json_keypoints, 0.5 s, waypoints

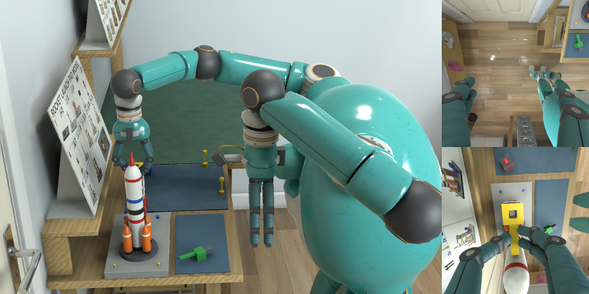R 538 -40 226, -3 -1 -100, -100 -5 3, 9, tips 0 -15 145, 12 11 146, -12 11 146. L 259 391 369, 0 0 -100, 0 -100 0, 126, tips 0 75 145, 12 -74 147, -12 -74 147. Base. Camera 338 1277 941, -1 -90 -44, -100 1 0
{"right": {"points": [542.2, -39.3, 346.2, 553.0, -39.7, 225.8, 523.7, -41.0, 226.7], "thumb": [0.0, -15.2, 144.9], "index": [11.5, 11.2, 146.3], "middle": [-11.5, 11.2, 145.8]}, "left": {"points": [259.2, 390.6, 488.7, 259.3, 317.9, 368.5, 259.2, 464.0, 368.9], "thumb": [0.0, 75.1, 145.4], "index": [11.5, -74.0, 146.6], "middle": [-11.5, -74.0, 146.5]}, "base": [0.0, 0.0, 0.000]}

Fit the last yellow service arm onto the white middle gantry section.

{"right": {"points": [542.3, -39.9, 338.7, 548.4, -39.9, 218.4, 528.4, -40.9, 219.1], "thumb": [0.0, -5.2, 140.5], "index": [11.5, 4.6, 144.0], "middle": [-11.5, 5.2, 143.8]}, "left": {"points": [259.1, 390.2, 488.5, 259.3, 317.5, 368.3, 259.2, 463.6, 368.7]}, "base": [0.0, -0.1, 0.000]}
